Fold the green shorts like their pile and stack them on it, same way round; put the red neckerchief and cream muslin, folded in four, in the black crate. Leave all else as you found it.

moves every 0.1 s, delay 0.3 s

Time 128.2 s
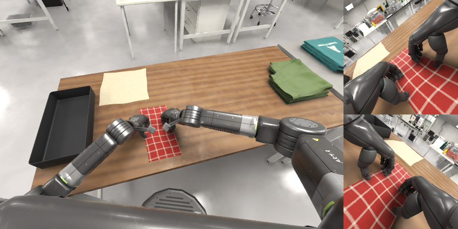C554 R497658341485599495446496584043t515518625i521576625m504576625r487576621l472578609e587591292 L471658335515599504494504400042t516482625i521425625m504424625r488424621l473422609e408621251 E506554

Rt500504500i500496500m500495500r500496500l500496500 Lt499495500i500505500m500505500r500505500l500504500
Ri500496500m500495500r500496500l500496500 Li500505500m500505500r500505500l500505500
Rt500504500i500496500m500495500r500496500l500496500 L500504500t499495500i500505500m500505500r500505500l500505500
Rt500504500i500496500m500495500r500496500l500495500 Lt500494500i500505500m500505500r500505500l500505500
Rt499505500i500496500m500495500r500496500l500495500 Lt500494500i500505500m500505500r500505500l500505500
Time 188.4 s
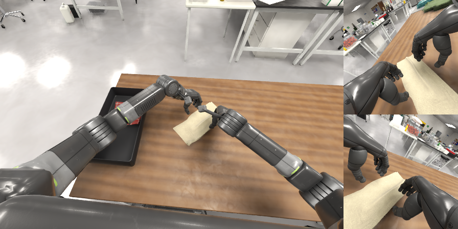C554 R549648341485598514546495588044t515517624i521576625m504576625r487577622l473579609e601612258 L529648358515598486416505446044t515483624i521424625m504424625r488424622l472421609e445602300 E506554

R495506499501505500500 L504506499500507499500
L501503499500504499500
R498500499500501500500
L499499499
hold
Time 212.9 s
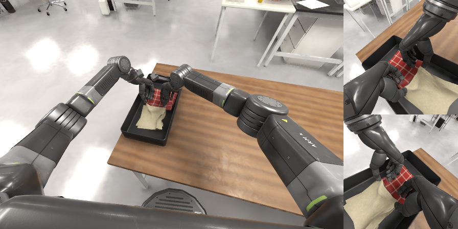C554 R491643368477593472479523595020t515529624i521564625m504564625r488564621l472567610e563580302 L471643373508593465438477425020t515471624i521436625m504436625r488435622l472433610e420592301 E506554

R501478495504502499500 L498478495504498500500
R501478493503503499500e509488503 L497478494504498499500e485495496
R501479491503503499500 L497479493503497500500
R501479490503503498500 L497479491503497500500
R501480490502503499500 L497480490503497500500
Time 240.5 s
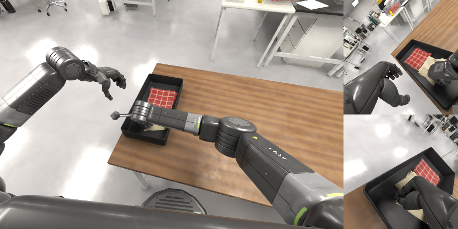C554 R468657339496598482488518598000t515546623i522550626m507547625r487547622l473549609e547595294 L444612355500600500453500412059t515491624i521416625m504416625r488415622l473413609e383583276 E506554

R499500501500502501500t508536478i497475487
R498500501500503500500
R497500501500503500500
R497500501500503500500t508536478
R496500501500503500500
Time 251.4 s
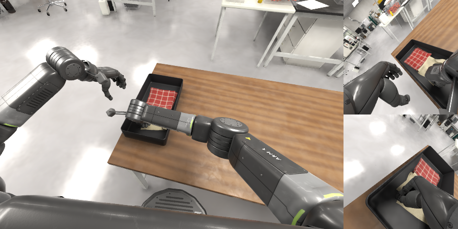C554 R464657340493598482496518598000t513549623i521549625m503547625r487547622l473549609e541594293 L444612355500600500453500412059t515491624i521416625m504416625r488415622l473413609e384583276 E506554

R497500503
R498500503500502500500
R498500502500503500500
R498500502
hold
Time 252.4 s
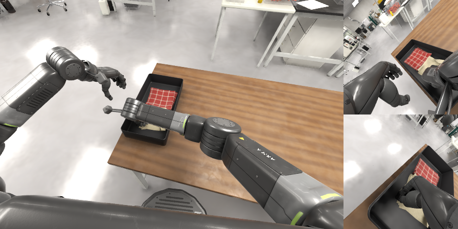C554 R461657343493598482502518598000t513550623i521549625m503547625r487547622l473549609e536593292 L445612355500600500453500412059t515491624i521416625m504416625r488415622l473413609e384583276 E506554

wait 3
R501496499
R501493500
R501487501
R501483501e502490507
R502478501e505484511
R504477501501499500500e507484511
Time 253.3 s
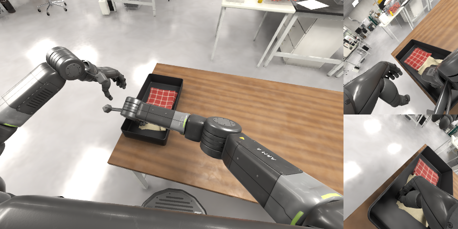C554 R461656343492598482503518598000t513550623i521549625m503548625r487546622l473549609e536593293 L445612355500600500453500412059t515491624i521416625m504416625r488415622l473413609e384583276 E506554

R506475501t502493501i500502500m501503500r500504500l500504500
R508475500501499500500t501493501i501502501
R511476500502498500500t501493500i501501500m500503500
R511476499t501503498i500495499m500500499e514487510
R512478498502498499500t500500499i500497499m499500500e514482511
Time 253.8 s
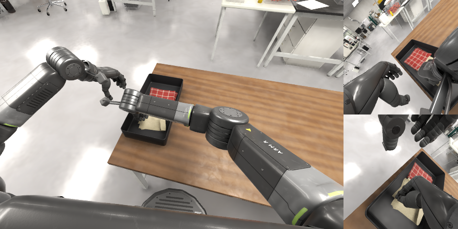C554 R463644344492598484502517599000t514547623i522552626m503549625r487549622l473551609e541586298 L445612355500600500453500412059t515491624i521416625m504416625r488415622l473413609e384583276 E506554

R512479497m500501501e513483510
R513481497502499499500m500501501
R513481496502499499500i499499500
R513482495502499499500
R515483495501499499500
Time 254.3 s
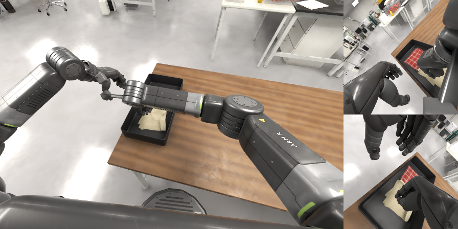C554 R468634344493599486499514599000t514546622i523551626m503550625r487550622l473552609e547581301 L444612355500600500453500412059t515491624i521416625m504416625r488415622l473413609e384583276 E506554

R516484494501500498500
R518484494501500498500t500499500
R518485493502500498500
R520485493i500499500
R521486492501500498500
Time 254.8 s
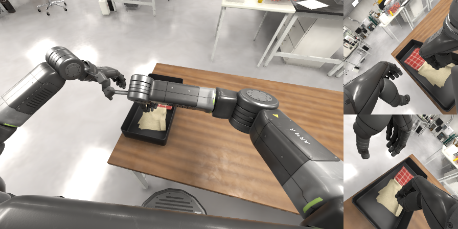C554 R476625341496599490499510599000t514546622i523552626m503550625r487550622l473552609e556577304 L444612355500600500453500412059t515491624i521416625m504416625r488415622l473413609e383583276 E506554

R522487491501500498500e518491502
R520489491502500498500t499500500
R519491492
R515493494501500499500
R511494495m499501501
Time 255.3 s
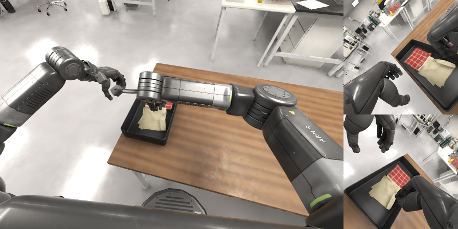C554 R486619338499600493499507600000t514545622i523551626m503550625r487550622l473552609e565574305 L444612355500600500453500412059t515491624i521416625m504416625r488415622l473413609e383583276 E506554

hold
R502498498
R501499499t500499500m500501500
hold
Rt500500499
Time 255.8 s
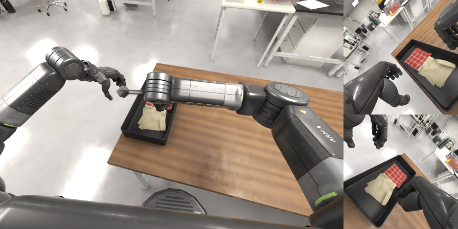C554 R490617336500600493499507600000t513545622i523550626m502551626r487550622l473552609e569573304 L444612355500600500453500412059t515491624i521416625m504416625r488415622l473413609e383583276 E506554

R503499498t500496501i501505501m500504501r500505501l498504502 L501498498t500505500i500495500m500494500r500495500l501498500
R507498496t500476504i503522504m499520503r499522503l496519503 L500497496500499500500t500511500i500489500m500489500r500489500l500494499
R513496494501501500500t500459503i503542502m498541501r499541501l498537499 L499497494500498500500t500514500i500486500m500486500r500486500l500491497
R519495492501502500500t501455500i502544499m500541499r500541498l500536496 L499496491500497500500l499490496
R524494490501502500500i499528497m502526497 L498495489500497500500
R528493488501503500500t501486498i497515497m502511497l503512495 L497494487500496501500
R530492487501503500500i497505498l502506497 L497495486500496501500
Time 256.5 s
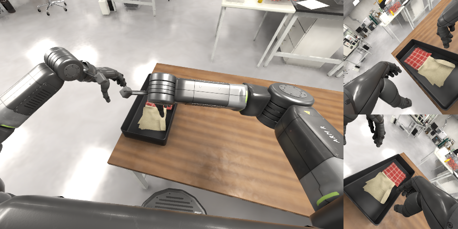C554 R494617335500600494500506600065t513507626i526586629m501589628r486589624l469587610e573573304 L444612353501600499455500411088t515504624i521401626m504402625r488401622l473405607e382582275 E506554

R531492487501503500500m501502499e526495493 L497495486500495500500
R531492487501502499500t501500500i499502499 L497494486500495500500
R531492487501503499500i499502499m501500500 L497494486500495500500
R531492487501503500500t501501501 L497494486500496500500
R531493487501503500500 L497494486500496500500
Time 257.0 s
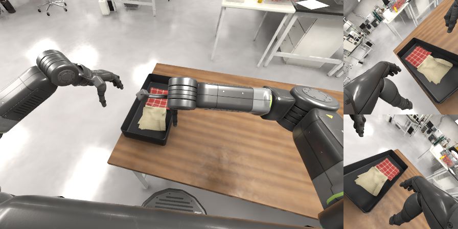C554 R508613329500600496505504600090t514493624i522597627m503600625r487599622l472597606e586572300 L442610347500600500462500408090t515506624i521401626m504401625r488400622l472400605e378579270 E506554

R531493487501502500500i500504498 L497494485500496500500
R531492487501502500500i500504498 L497495486500495500500
R531492487501503500500i500504498e526492486 L497494486500495500500
R531492487501503500500i500504498 L497494486500496501500
R529493488500503499500i500504498 L497494487500496501500
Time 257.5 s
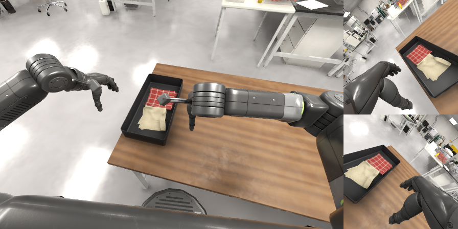C554 R522611324500600498509502600088t515494624i521595627m504600625r487599622l472598606e597572296 L440608341500600500468500405090t515506624i521401626m504401625r488400622l472400605e375576267 E506554

R526493489500502499500i500504498 L498495488500496500500
R522495491500502500500i500504498 L498496490500497500500
R517496493501501500500i500504498 L499497493500498500500
R510498496i500504498 L500498496
R505499498 L500499498500499500500
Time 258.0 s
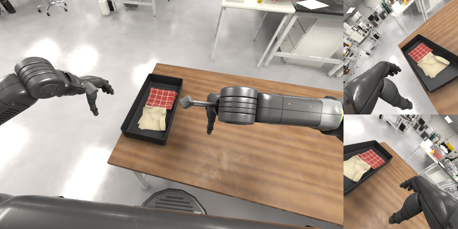C554 R536607318500600499513500599088t515494625i521595627m504600625r487599622l472598606e610569288 L438605335500600500475500403090t515506624i521401626m504401625r488400622l472400605e372571262 E506554

Ri500505498
hold
hold
hold
hold
L501499500
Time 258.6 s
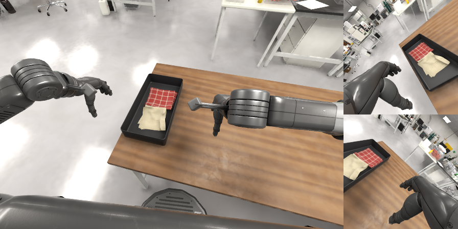C554 R539606317500600500514500599088t515494625i520595627m504600625r487599622l472598606e614568284 L438605334500600500477500403090t515506624i521401626m504401625r488400622l472400605e371569261 E506554

hold
hold
L501499500
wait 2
E498500
E483495
E456487
E422476
E391466
E369458
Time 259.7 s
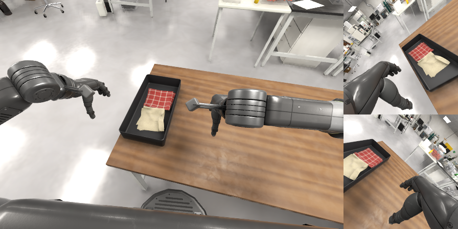C554 R536606318500600500510500599088t515494625i520595627m504600625r487599622l472598606e612568288 L434605331500600500480500402090t515506624i521401626m504401625r488400622l472400605e370570256 E504554

E360456
E363457
R501499500500501500500 E380462
E409471
E445483
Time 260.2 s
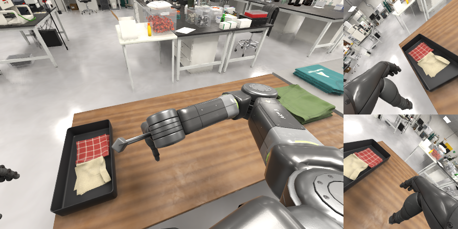C541 R471612316500600500445500583088t515494625i520595627m504600625r487599622l472598606e548573341 L383610261500600500547500412090t515506624i521401626m504401625r488400622l472400605e382575163 E464541

hold
hold
hold
hold
hold
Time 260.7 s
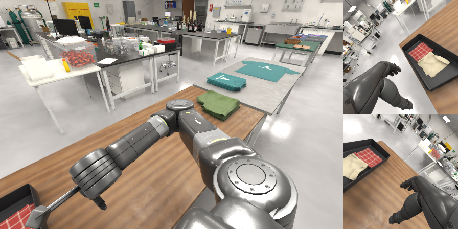C535 R443614301500600500422500562088t515494625i520595627m504600625r487599622l472598606e509576349 L378613221500600500573500431090t515506624i521401626m504401625r488400622l472400605e408578127 E446536

hold
hold
hold
hold
hold
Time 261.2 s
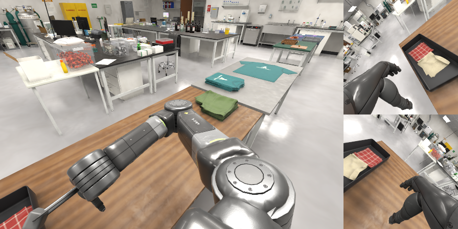C535 R443614301500600500422500562088t515494625i520596627m504600625r487599622l472598606e508576349 L378613221500600500573500432090t515506624i521401626m504401625r488400622l472400605e408578127 E446536

hold
hold
hold
hold
hold
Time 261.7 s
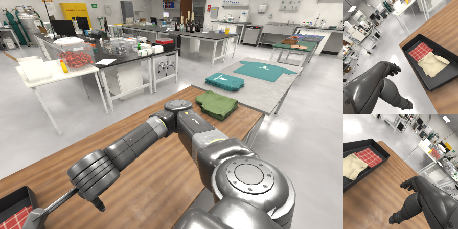C535 R443614301500600500422500562088t515494625i520596627m504600625r487599622l472598606e508576349 L378613221500600500573500432090t515506624i521401626m504401625r488400622l472400605e408578127 E446536

done
